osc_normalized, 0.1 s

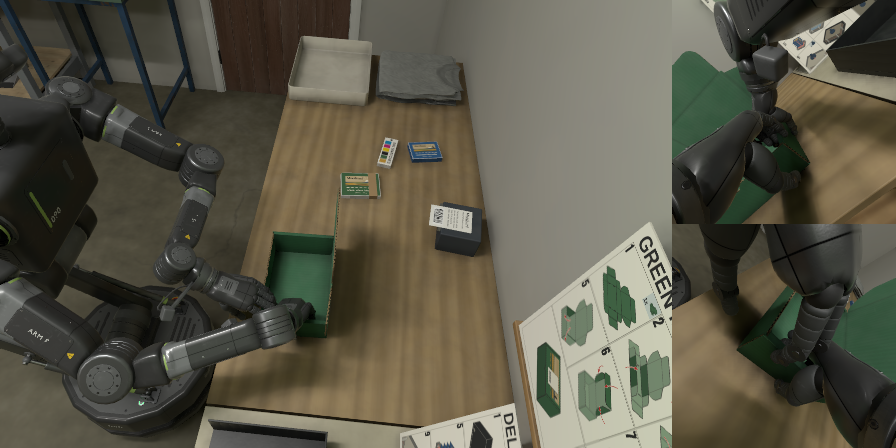R 602 -145 822, 18 -9 -98, -2 100 -9, 10, tips 15 36 123, 21 61 125, 4 61 124, -12 61 121, -28 60 109. L 512 -142 869, 32 1 -95, -93 17 -32, 56, tips 15 -12 124, 22 -84 126, 3 -82 125, -12 -83 121, -28 -85 109. Base. Camera 701 -602 1822, -2 62 -78, 100 9 4

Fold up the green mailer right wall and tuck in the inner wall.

[0.000, 0.000, 0.000, 0.000, 0.000, 0.000, 0.57, 0.000, -0.009, 0.007, 0.000, 0.000, 0.000, 0.000, 0.011, 0.006, 0.000, 0.000, 0.000, 0.000, 0.014, 0.000, 0.000, 0.000, 0.000, 0.000, 0.000, 0.000, -0.12, 0.000, 0.000, 0.000, 0.000, 0.000, 0.000, 0.000, 0.000, 0.000, 0.000, 0.000, 0.000, 0.000, 0.000, 0.000, 0.000, 0.000, 0.000]
